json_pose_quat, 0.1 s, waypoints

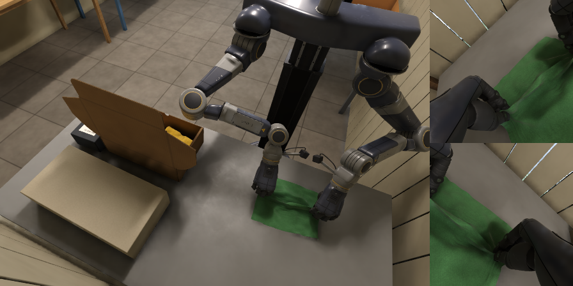R 423 29 814, 0 3 -100, 99 13 0, 0, tips 15 45 125, 21 53 126, 3 49 126, -12 47 122, -28 49 109. L 423 211 814, 0 -3 -100, -99 14 0, 0, tips 15 -40 125, 22 -51 126, 6 -50 127, -13 -47 122, -28 -49 109. Base. Camera 858 -24 1642, -55 -21 -81, -40 92 4
{"right": {"position": [0.423, 0.029, 0.814], "rotation": [0.011, -0.659, -0.752, -0.010], "gripper": 0.000, "thumb": [0.015, 0.045, 0.125], "index": [0.021, 0.053, 0.126], "middle": [0.003, 0.049, 0.126], "ring": [-0.012, 0.047, 0.122], "little": [-0.028, 0.049, 0.109]}, "left": {"position": [0.423, 0.211, 0.814], "rotation": [0.010, 0.655, -0.756, 0.009], "gripper": 0.000, "thumb": [0.015, -0.040, 0.125], "index": [0.022, -0.051, 0.126], "middle": [0.006, -0.050, 0.127], "ring": [-0.013, -0.047, 0.122], "little": [-0.028, -0.049, 0.109]}, "base": [0.000, 0.000, 0.000]}

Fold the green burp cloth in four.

{"right": {"position": [0.423, 0.030, 0.824], "rotation": [0.010, -0.656, -0.755, -0.011], "thumb": [0.020, 0.082, 0.105], "index": [0.019, 0.030, 0.115], "middle": [0.005, 0.038, 0.120], "ring": [-0.013, 0.047, 0.122]}, "left": {"position": [0.423, 0.212, 0.823], "rotation": [0.009, 0.654, -0.756, 0.009], "thumb": [0.020, -0.079, 0.104], "index": [0.019, -0.031, 0.116], "middle": [0.005, -0.037, 0.120], "ring": [-0.013, -0.048, 0.122], "little": [-0.028, -0.050, 0.109]}, "base": [-0.001, -0.001, 0.000]}
